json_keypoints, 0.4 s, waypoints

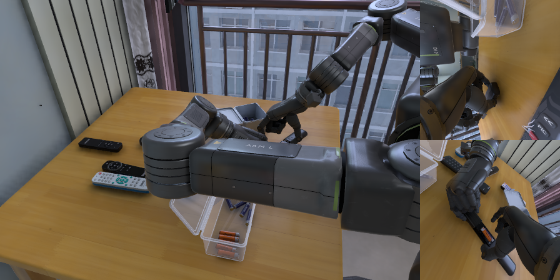R 419 -71 40, -6 8 -100, 94 33 -3, 41, tips 15 9 117, 15 86 118, 6 43 75, -10 40 66, -21 39 59. L 429 5 13, -5 -65 -76, 100 -8 0, 17, tips 12 -25 124, 14 -69 125, 7 -45 62, -10 -43 55, -22 -42 51. Base. Camera 54 589 573, 56 -59 -58, -75 -66 -5
{"right": {"points": [426.1, -80.6, 159.3, 389.9, -81.4, 40.9, 447.4, -61.2, 38.9], "thumb": [14.6, 8.5, 117.2], "index": [15.4, 85.9, 118.0], "middle": [6.0, 43.2, 74.7], "ring": [-9.8, 40.3, 65.9], "little": [-21.2, 38.9, 59.4]}, "left": {"points": [435.2, 82.9, 104.0, 447.6, 3.7, 12.8, 410.6, 6.7, 12.7], "thumb": [11.7, -25.0, 123.7], "index": [14.4, -69.1, 125.1], "middle": [6.6, -45.3, 62.4], "ring": [-9.9, -43.0, 55.5], "little": [-21.8, -41.7, 51.0]}, "base": [0.0, 0.0, 0.000]}

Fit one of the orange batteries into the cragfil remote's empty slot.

{"right": {"points": [432.4, -70.9, 163.2, 396.5, -95.9, 47.4, 439.8, -53.5, 40.8], "thumb": [14.6, 8.5, 117.3], "index": [15.3, 85.3, 117.5], "middle": [6.0, 43.2, 74.8], "ring": [-10.0, 40.9, 65.4], "little": [-20.9, 38.9, 59.6]}, "left": {"points": [434.7, 81.3, 98.3, 439.9, 3.0, 6.8, 417.6, 4.9, 6.7], "thumb": [19.5, -64.1, 106.7], "index": [22.4, -29.1, 106.2], "middle": [6.7, -44.5, 63.0], "ring": [-10.0, -43.2, 55.1], "little": [-21.5, -41.8, 51.2]}}
